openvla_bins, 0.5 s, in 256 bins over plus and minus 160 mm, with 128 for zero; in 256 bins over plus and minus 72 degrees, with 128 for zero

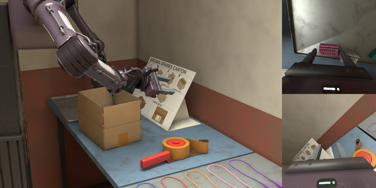R 109 -31 1490, 78 15 61, 25 82 -51, 50. L -223 23 2061, 2 95 30, -48 -25 84, 82. Base. Camera 1511, -1 -96 -30

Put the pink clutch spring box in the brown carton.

128 128 128 128 128 128 116 129 152 136 128 127 128 191 128 128 128
